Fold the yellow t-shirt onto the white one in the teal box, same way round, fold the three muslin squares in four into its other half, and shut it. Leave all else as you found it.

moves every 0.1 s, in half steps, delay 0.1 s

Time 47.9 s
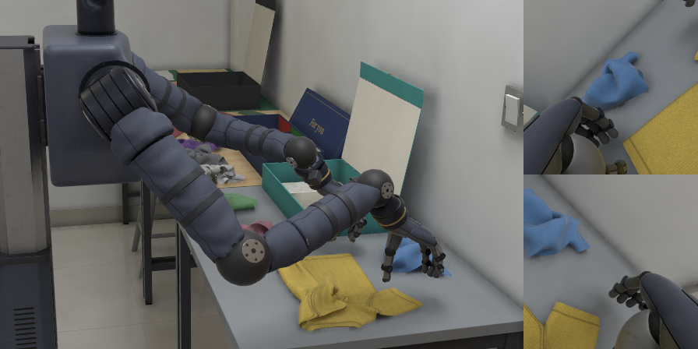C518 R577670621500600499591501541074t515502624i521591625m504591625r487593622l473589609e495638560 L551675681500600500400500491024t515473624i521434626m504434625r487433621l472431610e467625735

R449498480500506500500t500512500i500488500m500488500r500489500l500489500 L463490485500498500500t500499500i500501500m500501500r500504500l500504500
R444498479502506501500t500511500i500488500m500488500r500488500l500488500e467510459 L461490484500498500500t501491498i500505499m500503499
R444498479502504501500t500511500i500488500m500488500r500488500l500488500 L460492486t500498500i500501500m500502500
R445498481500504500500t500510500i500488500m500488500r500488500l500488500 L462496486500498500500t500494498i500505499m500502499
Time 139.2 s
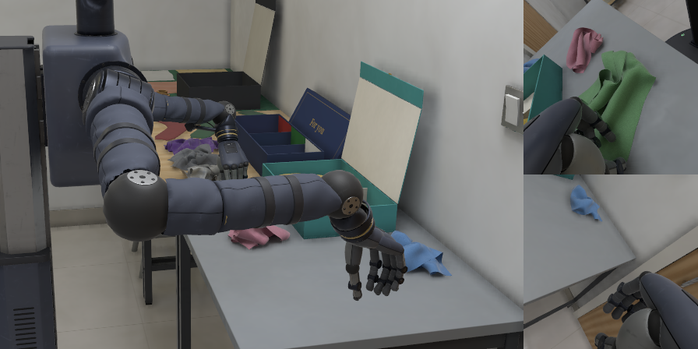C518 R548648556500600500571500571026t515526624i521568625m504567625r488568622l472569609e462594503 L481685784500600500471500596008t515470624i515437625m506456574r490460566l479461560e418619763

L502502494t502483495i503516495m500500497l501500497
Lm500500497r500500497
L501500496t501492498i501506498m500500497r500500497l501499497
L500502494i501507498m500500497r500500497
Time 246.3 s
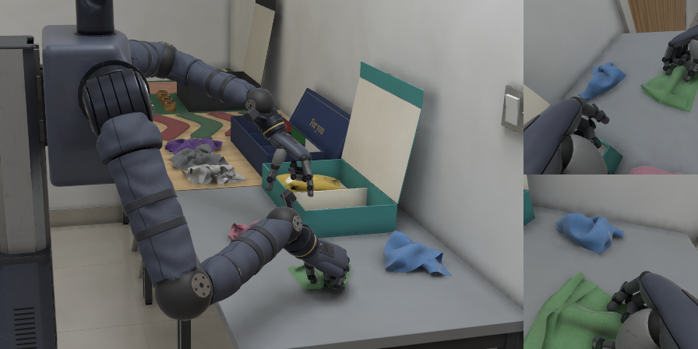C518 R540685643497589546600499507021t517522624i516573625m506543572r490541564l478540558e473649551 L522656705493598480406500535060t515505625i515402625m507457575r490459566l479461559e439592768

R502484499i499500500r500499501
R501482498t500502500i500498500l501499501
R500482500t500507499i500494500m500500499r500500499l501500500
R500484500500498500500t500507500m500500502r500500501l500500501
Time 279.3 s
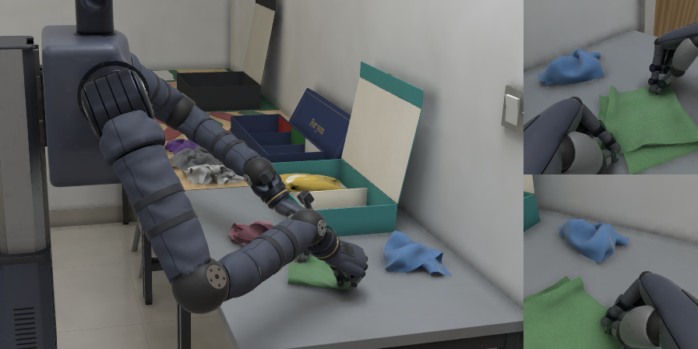C518 R548685643493588546598499517000t509545624i517549625m506545562r490543556l478542551e480646551 L529685672501588453400502503000t510458624i517452625m507455563r490457556l478458551e451621752

L501502517
L502502513
L503502509
L503502505t506488497i502511496
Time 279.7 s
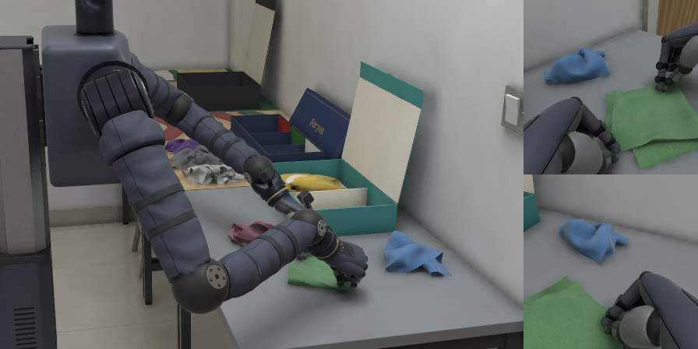C518 R548685643493588546598499517000t509545624i517549625m506545562r490543556l478542551e480646551 L529685675501588453400502503000t510458624i517452625m507455563r490457556l478458551e450620753

Lt505492498i501507497
Lm500500501r500500501
Lt505491497i501510496l501500501
Lt505489497i502512496l501500500
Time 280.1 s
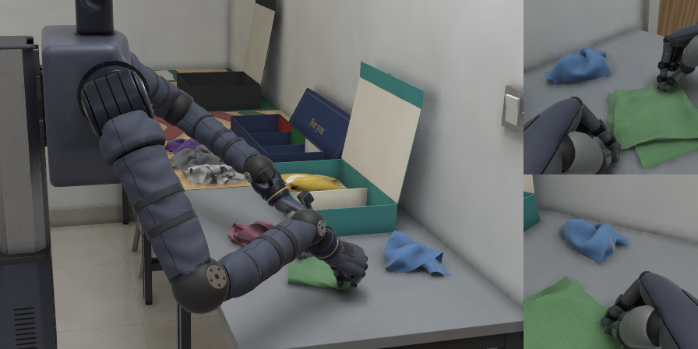C518 R548685643493588546598499517000t509545624i517549625m506545562r490543556l478542551e480646551 L529685676501588453400502503000t511458624i517450625m507455563r490457556l478458551e450619753

Lt505488496i502513495r500500499
Lt505486495i502514494m500500499
Lt505485495i502514494
Lt506483494i503515493
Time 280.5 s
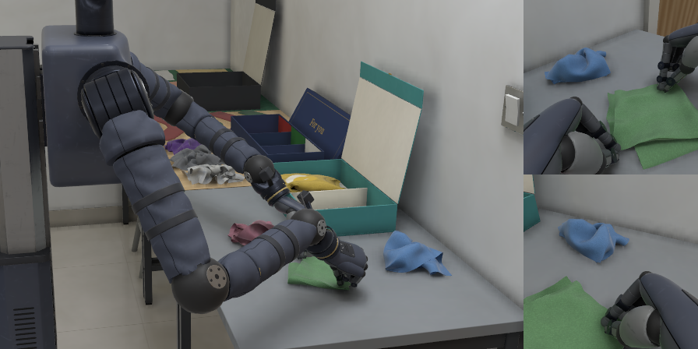C518 R548685643493588546598499517000t509545624i517549625m506545562r490543556l478542551e480646551 L529685675501588453400502503000t510459624i517453624m507455563r490457556l478458551e450619753

Li502513494
Li502513494
hold
hold
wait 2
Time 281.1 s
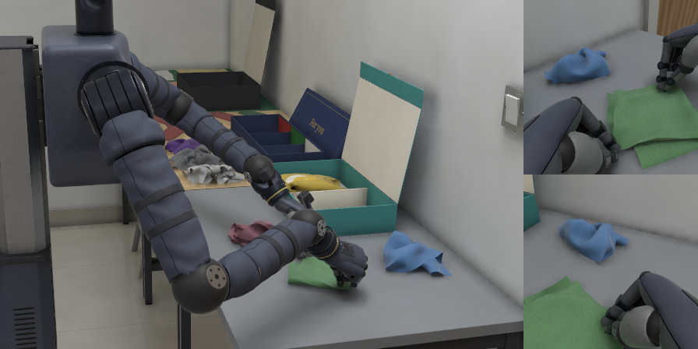C518 R548685643493588546598499517000t509545624i517549625m506545562r490543556l478542551e480646551 L529685675500588453400502503000t510458624i517452624m507455563r490457556l478458551e450619753

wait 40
L504498501499500502500
L506494500501500504500e512486502
L510490495500500506500e519484499
L513492491500498506500t507489497i502510496e520488496
L515500492t506492498i501506497
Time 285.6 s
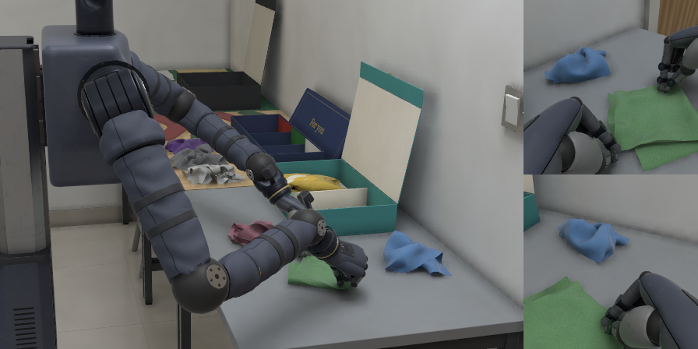C518 R548685643493588546598499517000t509545624i517549625m506545562r490543556l478542551e480646551 L530683675498588453400499503000t509458624i517453624m507455563r490457556l478458551e453617753

L514506494499500504500i501508497m500500501r500500501
L507510496t506490497i501509496
L502510499t506492498i501508497
L502508501m500500501l500500501
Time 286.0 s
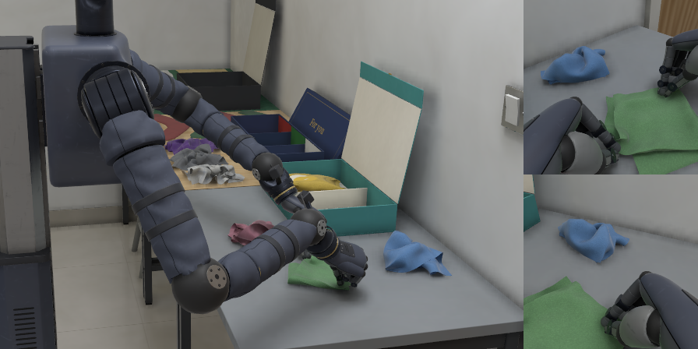C518 R548685643493588546598499517000t509545624i517549625m506545562r490543556l478542551e480646551 L532684674496588453400496502000t510458624i517452625m507455563r490457557l478458551e455617751

hold
Lt506490497i502509496
Lt506488497i502510496
Lt506487496i502511496m500500499r500500499l500500499
Lt506486495i501512495
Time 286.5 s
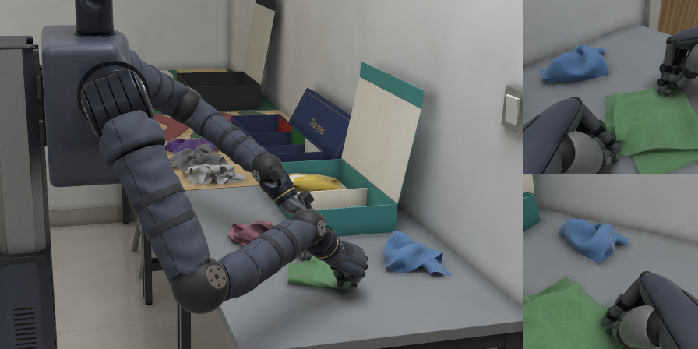C518 R548685643493588546598499517000t509545624i517549625m506545562r490543556l478542551e480646551 L532685674496588453400497502000t510458624i518452625m507455564r490457557l478458552e455617751

Lt506485495i501514494
L502504501t506484494i501514494
hold
hold
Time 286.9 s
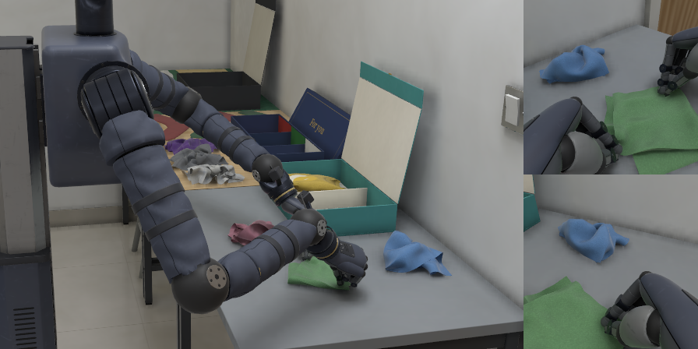C518 R548685643493588546598499517000t509545624i517549625m506545562r490543556l478542551e480646551 L532685674496588453400497502000t510457624i520456623m507455563r490457556l478458551e455617751

L499504498
L495506496
L491504495
L489504495
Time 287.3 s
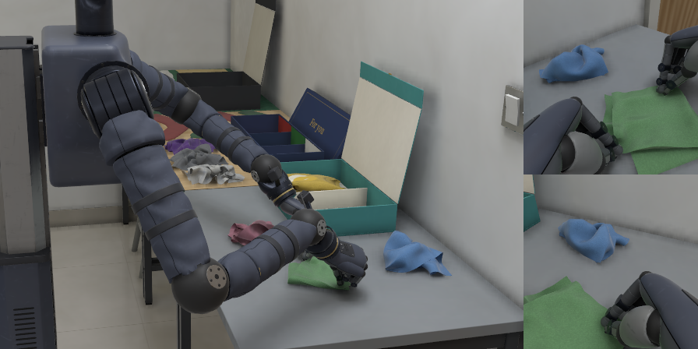C518 R548685643493588546598499517000t509545624i517549625m506545562r490543556l478542551e480646551 L531685673496588453400497502000t509454623i520457623m507455563r490457556l478458551e454618751

L489504495
L489504495
L487504494
L487504494
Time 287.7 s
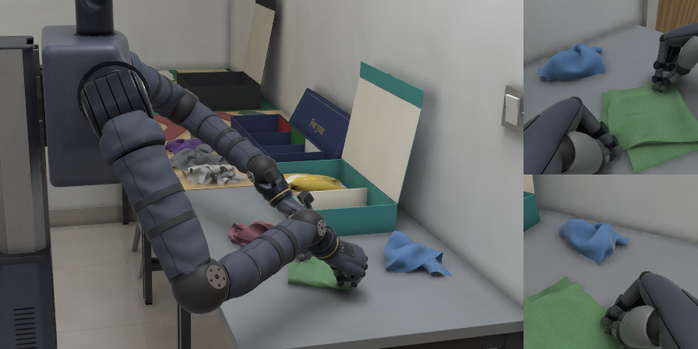C518 R548685643493588546598499517000t509545624i517549625m506545562r490543556l478542551e480646551 L528685672496588453400497502000t509453622i520457623m507455563r490457556l478458551e453619752

L487506494
L489504495
L489504495t507490497
L489504495
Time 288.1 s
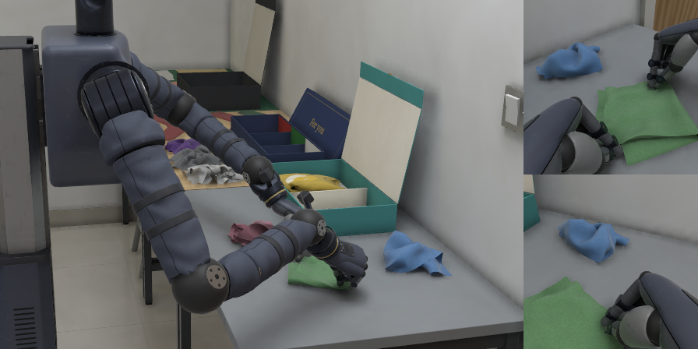C518 R548685643493588546598499517000t509545624i517549625m506545562r490543556l478542551e480646551 L526685671496588453400497502000t509452622i520457623m507455563r490457556l478458551e451620752

L487504494
L487504494
L491504495t506504502i497493502
Lt505505502i498493503m500501504r500501504l501501503
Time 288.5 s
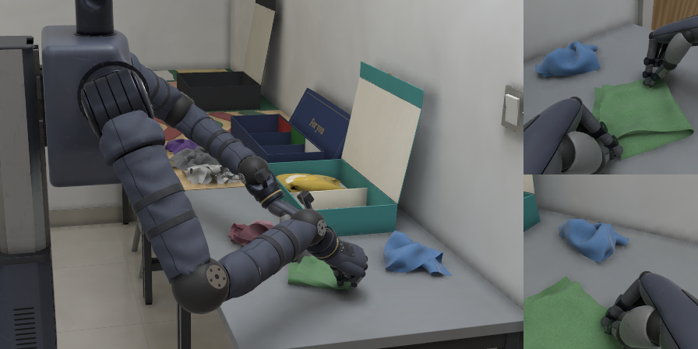C518 R548685643493588546598499517000t509545624i517549625m506545562r490543556l478542551e480646551 L524685670496588453400497502000t509453622i519455624m507455563r490457556l478458551e450621752

Lt506500500i500502499m500501507r500502506l501502505
Lt507494498i501509496m500501505r500501504l501501504
Lt508489496i502513494m500500499r500500499l501500500
Li501511495l500499498
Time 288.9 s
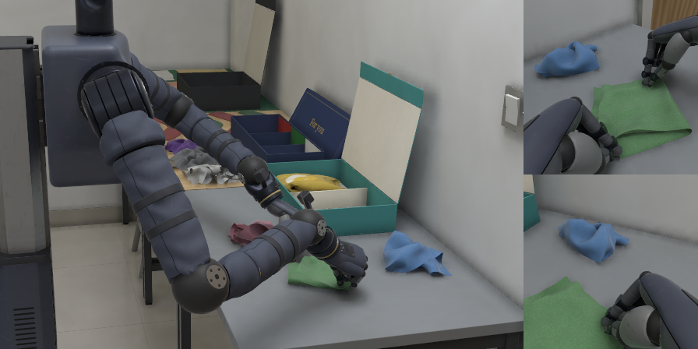C518 R548685643493588546598499517000t509545624i517549625m506545562r490543556l478542551e480646551 L524685670496588453400497502000t508453622i518457623m507456568r490459561l479460555e450621752

Lm500500497r500500497
Lm500500497r500499497l500499498
Lt507504503i498492503m500500501r499500500l501500500
Lt506504502i499491503m500500504r500501504l501501503
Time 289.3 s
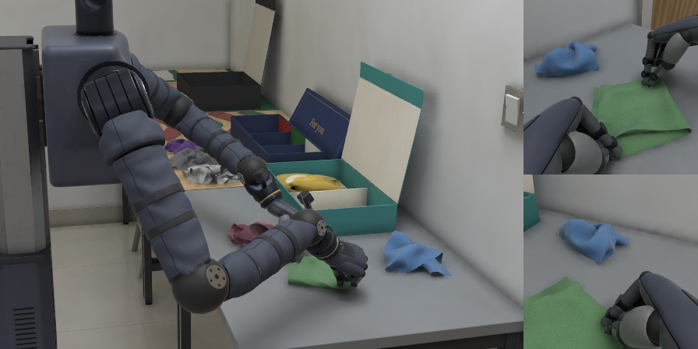C518 R548685643493588546598499517000t509545624i517549625m506545562r490543556l478542551e480646551 L524685670496588453400497502000t508453622i518456623m507456565r490458558l479459553e450621752

Lm500500506r500501506l500502505
L500506500t507496499i502506498l500501503
Lt507491497i502511495m500500499r500500499l500500499
Lt507490496i501512494m500500497
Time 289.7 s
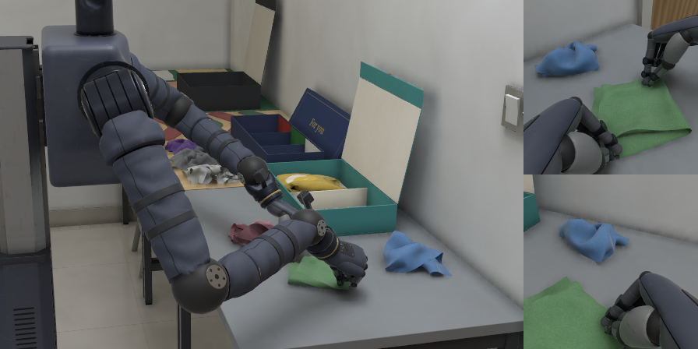C518 R548685643493588546598499517000t509545624i517549625m506545562r490543556l478542551e480646551 L524685670496588453400497502000t508453622i518456623m507456570r490459563l479461557e450621752

Lt508490497m500500497r500500497l501499498
Li502509496m500500497r500500497l501499498
Lt508491497i502505498m500500497l500499498
Lt507505502i500492503m500500497r500499497l500500498
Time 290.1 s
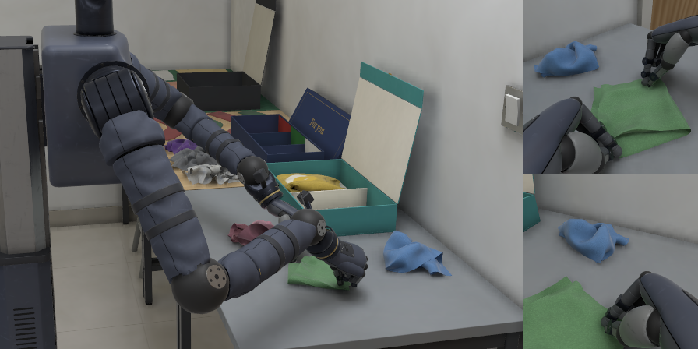C518 R548685643493588546598499517000t509545624i517549625m506545562r490543556l478542551e480646551 L523685670496588453400497502000t508452622i519458623m507456566r490459559l479459554e450621752

Lt506505502m500500501r500499500l500500501
Lt504505502i497492503m500501504r500500504l500501503
Lt505497500i500506498m500501505
Lt506492498i501512495m500500501r499500501l500500501
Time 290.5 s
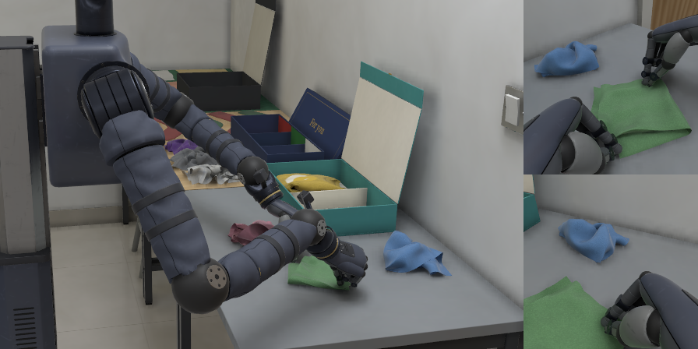C518 R548685643493588546598499517000t509545624i517549625m506545562r490543556l478542551e480646551 L524685670496588453400497502000t509452622i519454624m507457569r490459561l478460556e450621752

Lt507490496i502512494m500500497r499500497l501499498
hold
Lt509490497i502510496m500500497r500499497l501499498
Lm500500497r500499498l500499498
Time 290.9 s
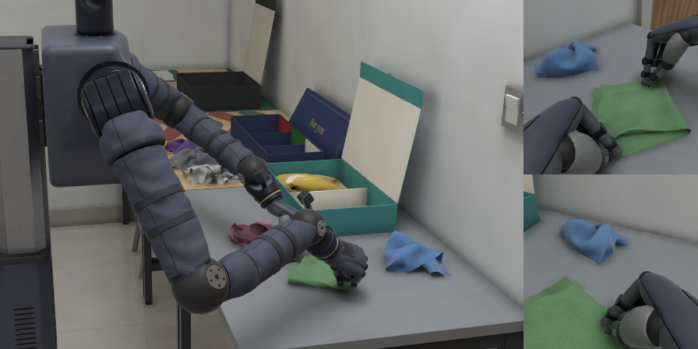C518 R548685643493588546598499517000t509545624i517549625m506545562r490543556l478542551e480646551 L524685670496588453400497502000t508452622i518458622m507456566r490459559l479459553e450621752

Lt506505502i499491503m500500501r500500501l500500501
Lm500500505r500501504l500502504
Lt506505502i500493503m500500506r500501505l501502504
L501498502501500502500t506509503i499489503m500500505r500501504
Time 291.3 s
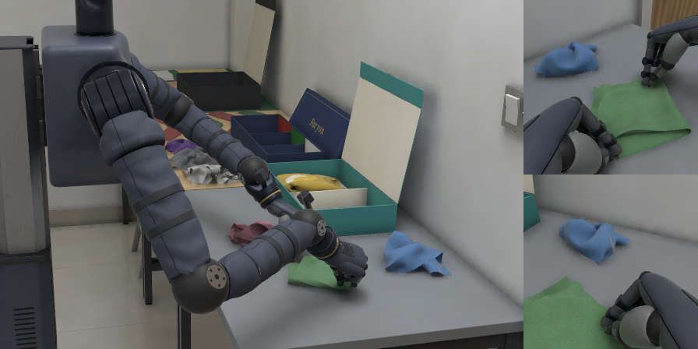C518 R548685643493588546598499517000t509545624i517549625m506545562r490543556l478542551e480646551 L524685670496588453400497502000t508453622i518454624m507456570r490459562l478461556e450621752

L501492502503500505500t506520503i498480503m500500503r500500502l500500502
L503482503505500506500t506526502i498474502m500500503r500500502l500500502
L503476503505500506500t505522501i498475500r500500502
L505480504506500508500t502511500i498488499r500500502l500500502
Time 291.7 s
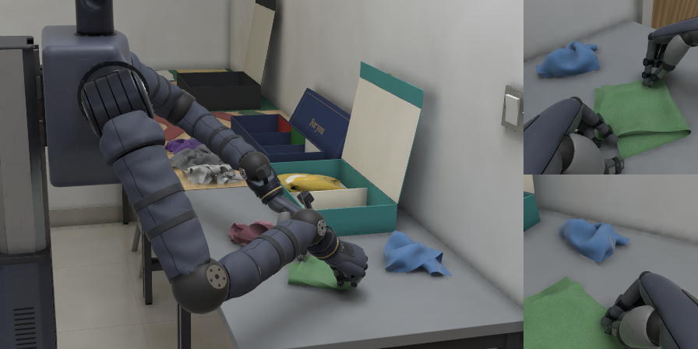C518 R548685643493588546598499517000t509545624i517549625m506545562r490543556l478542551e480646551 L524682671493589455400493502018t514476624i516430626m507456574r490460565l478461558e452618753

L509488505509500511500
L517492505512500514500
L523494507512500516500l501500500
L524498505510500514500
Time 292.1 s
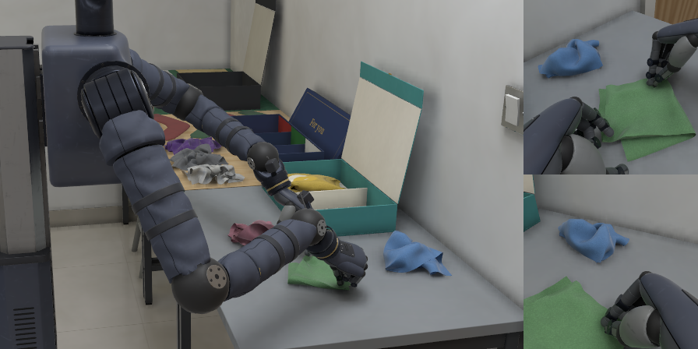C518 R548685643493588546598499517000t509545624i517549625m506545562r490543556l478542551e480646551 L526680672485591462401484501025t515481624i515426626m507456574r490460566l478461560e458614751

L519500506509500511500
L511500503
L506500502
hold
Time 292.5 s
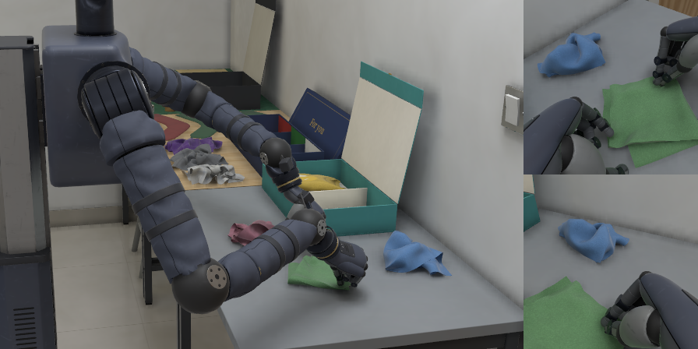C518 R548685643493588546598499517000t509545624i517549625m506545562r490543556l478542551e480646551 L528680673480592466402479500025t515481624i515426626m507456574r490460566l479461560e462613749

hold
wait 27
L502504499503502497500
L501508498504504493500
L499512498506504487500e496504501
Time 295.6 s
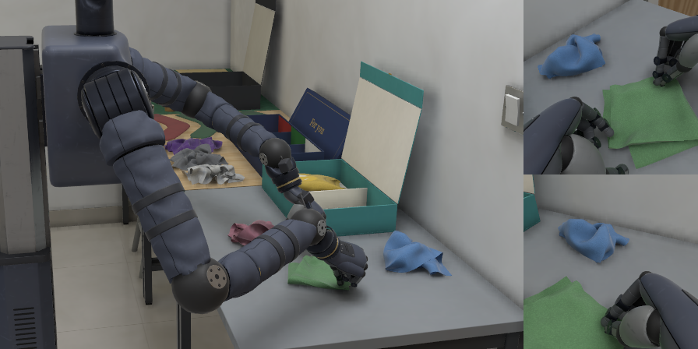C518 R548685643493588546598499517000t509545624i517549625m506545562r490543556l478542551e480646551 L529680673482593468402482501025t515481624i515426626m507456574r490460566l479461560e462613749

L498514499508504481500
L499516498510504480500
L499518498510504482500
L501514498507502485500
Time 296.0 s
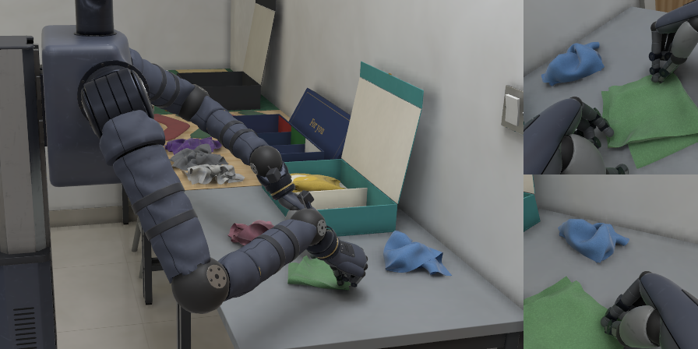C518 R548685643493588546598499517000t509545624i517549625m506545562r490543556l478542551e480646551 L528683673494596474400495503025t515481624i515426626m507456574r490460566l479461560e459616749

L501510498505502489500
hold
hold
L502502501
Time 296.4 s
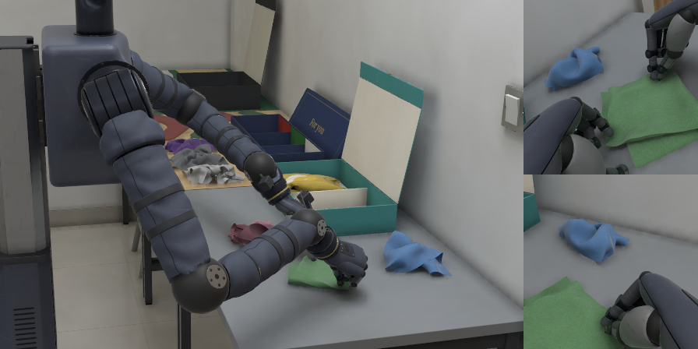C518 R548685643493588546598499517000t509545624i517549625m506545562r490543556l478542551e480646551 L529685673499597476400500504025t515481624i515426626m507456574r490460566l479461560e458618749

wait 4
L501504498
hold
hold
L502504501
Lt500499500i500502500
L502506499500500500500t500497500i500504500
L504506499t500492499i501508499m500500499r500500499l500500499
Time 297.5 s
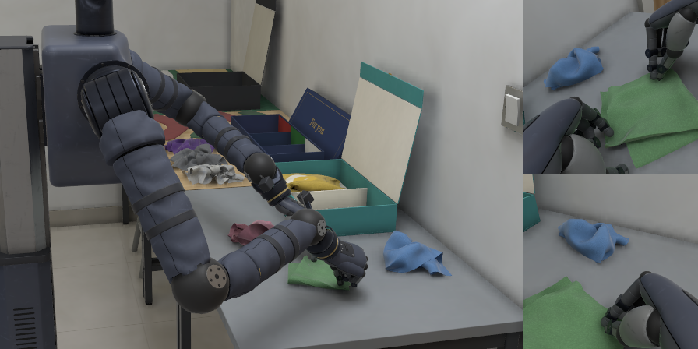C518 R548685643493588546598499517000t509545624i517549625m506545562r490543556l478542551e480646551 L529685672499597476400500504024t515480624i515426626m507456574r490460566l479461560e458618748

L504506499t500499500i500503500m499500500r500501500l500501500
L506506500t500495499i500506499r500500499l500500499
L506504500t500498500i500503500m500500501r500500501l500500501
L506504500l500499500
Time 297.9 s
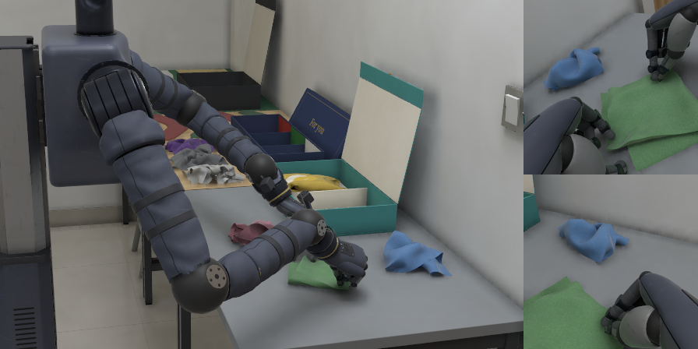C518 R548685643493588546598499517000t509545624i517549625m506545562r490543556l478542551e480646551 L530685672499597476400500504015t515475624i515433625m506457574r490460565l479461559e459619748

L506504500t501494499i501506499m500500498r500500498l500500498
L506504500t500497500i500503500m500500501r500500501l501500500
L507504498t500498501i500502501m500500501r500500501
L508504500t499499501i499501501r500500501l500500501
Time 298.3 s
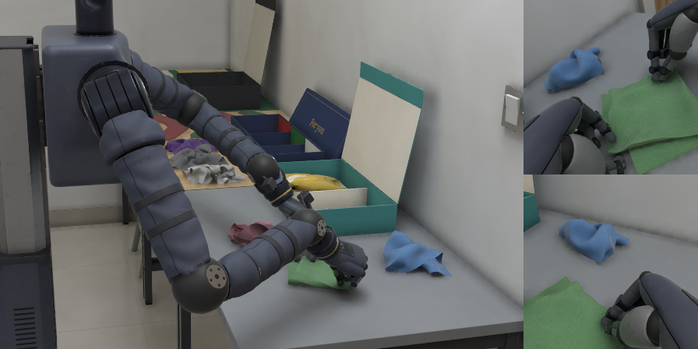C518 R548685643493588546598499517000t509545624i517549625m506545562r490543556l478542551e480646551 L531685672499597476400500504008t516470624i516437625m506457574r490460566l479461559e459618747

L508504500t500497501i500502501
L508504500t500495500i500503500
L508504500t499494500i500504501
L508506500t499494499i500504500
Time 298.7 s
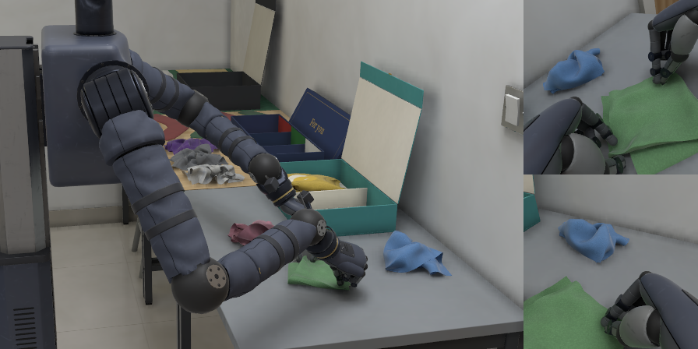C518 R548685643493588546598499517000t509545624i517549625m506545562r490543556l478542551e480646551 L532685672499597476400500504004t516468625i516442625m506457574r490460566l478461559e460618747

L506506500t499494499i500505500
Lt500495500i501505500
L502508499
Lt501494500i501506499
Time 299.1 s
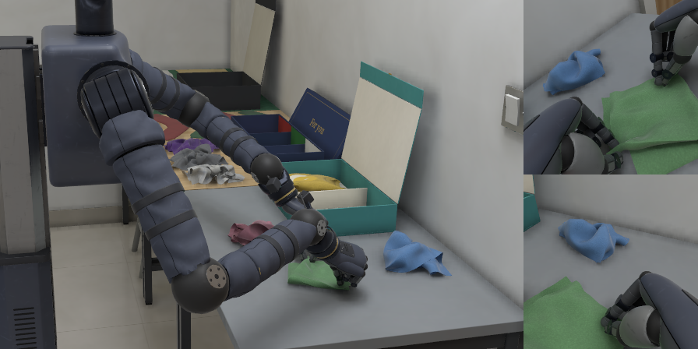C518 R548685643493588546598499517000t509545624i517549625m506545562r490543556l478542551e480646551 L533685672499597476400500504000t514464625i517447626m506457574r490460566l478461559e461618747

R501510498 L502508501t501493499
Lt501491499
R501512498 L502508501t501491499
Lt501491497i500505498
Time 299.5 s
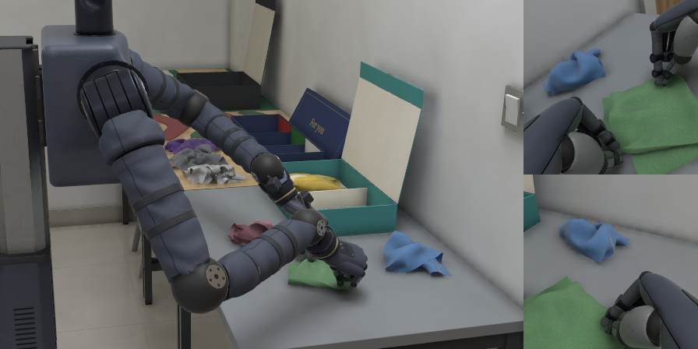C518 R548685643493588546598499517000t509546624i517549625m506545562r490543556l478542551e479646551 L533685672499597476400500504000t514462626i517448626m506457574r490460566l478461559e461618747

L502508501t502486495i502512496m500500497r500500498l501500498
Lt502481492i503517493r500500497
Lm500500497r500500497l501500497
Lt502480493m500500497r500500497
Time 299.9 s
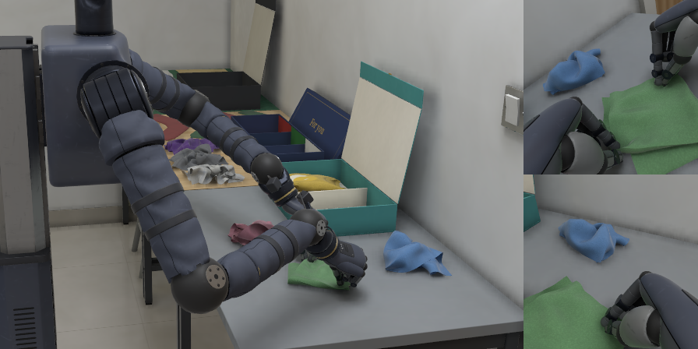C518 R548685643493588546598499517000t509546624i517549625m506545562r490543556l478542551e479646551 L533685672499597477400500504000t515462625i518449626m506457571r490460563l479461557e461618747

Lm500500497r500500497l501500497
Lm500500497r500500497
Lm500500497r500500497l500500498
Lm500500497r500499497l500500498
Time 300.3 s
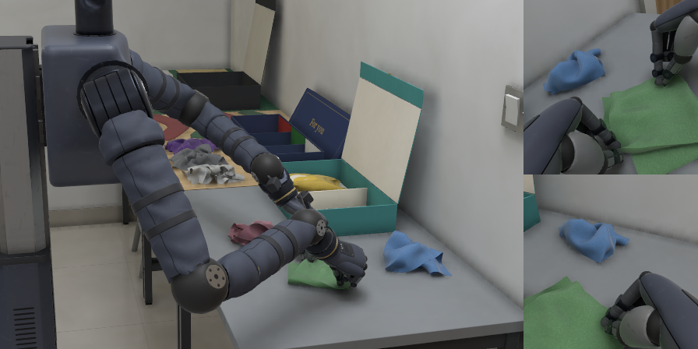C518 R548685643493588546598499517000t509546624i517549625m506545562r490543556l478542551e479646551 L533685672499597477400500504000t515462626i518449626m506456567r490460560l479461554e461618747

Lm500500497l500499498
Lm500500497r500499498
Lm500499498l500499499
Lm500499498r499499499l500499499
